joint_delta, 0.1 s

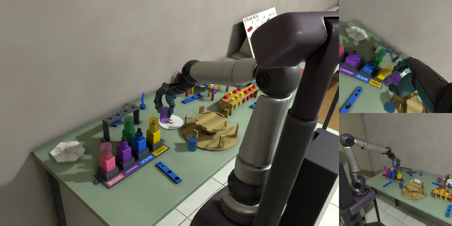R joints 45 0 28 114 13 31 -21, 477 -92 204, -1 0 -100, 99 -11 -1, 30, tips 16 24 124, 25 69 125, 5 70 125, -10 43 56, -22 42 51. Torso joints 606. Base. Camera -188 667 880, 54 -63 -56, -74 -67 5

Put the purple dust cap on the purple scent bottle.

R409526566485294478803485t505541483i496480493m500480491r500500500l501499501
